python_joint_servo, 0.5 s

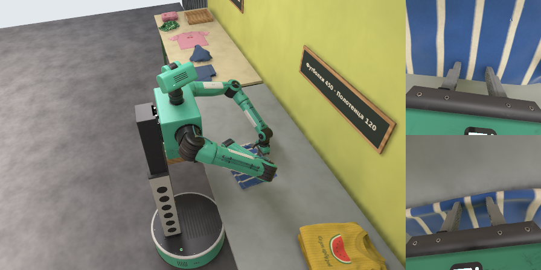R joints 65 17 -115 114 -133 75 103, 351 -10 821, 10 1 -99, -11 99 0, 46. L joints 75 12 -114 76 87 -62 -107, 564 16 822, -10 -1 -100, -11 99 0, 46. Torso joints 760. Base. Camera -40 -1236 2297, 13 73 -68, 97 -23 -6
right.servo_j([1.131, 0.300, -2.005, 1.985, -2.316, 1.304, 1.802])
right.gripper.move(0.046)
left.servo_j([1.314, 0.209, -1.983, 1.335, 1.514, -1.089, -1.865])
left.gripper.move(0.046)
torso.move(0.760)
base.move(0.000, 0.000, 0.000)

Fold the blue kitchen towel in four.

right.servo_j([1.121, 0.298, -2.009, 1.968, -2.323, 1.294, 1.796])
left.servo_j([1.299, 0.205, -1.986, 1.319, 1.506, -1.080, -1.871])
